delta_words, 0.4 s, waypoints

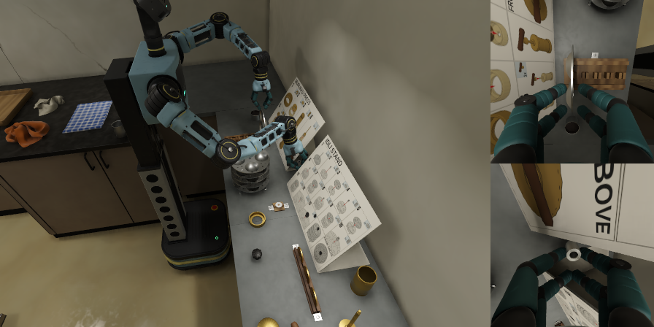R 204 867 881, 32 93 -15, 94 -33 -4, 14, tips 19 -14 130, 19 16 130, -19 6 128, -19 -6 128. L 49 733 1176, 2 99 -14, -99 0 -14, 15, tips 19 16 131, 19 -16 131, -19 -15 131, -19 15 131. Base. Camera 945, -3 69 72, 100 5 0

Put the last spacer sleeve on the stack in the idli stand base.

R left 52 up 105 away 12 tipaway 1 cw 6 tipleft 1 close 14t500509497i500486495m500494498r500506497 L right 0t500499500i500500500 B500500500
